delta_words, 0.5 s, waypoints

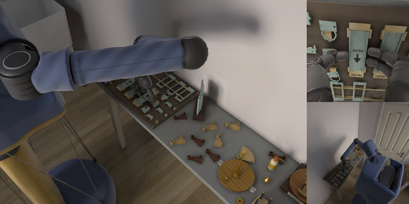R -110 1214 1106, 2 100 -1, -65 2 76, 46, tips 0 -35 159, 15 33 160, -15 34 160. Base. Camera 2033, -4 75 66, 100 5 0

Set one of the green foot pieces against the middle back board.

R right 20 up 22 near 9 ccw 14 tipleft 1 close 23t500511500i500488500m500488500 B500500500
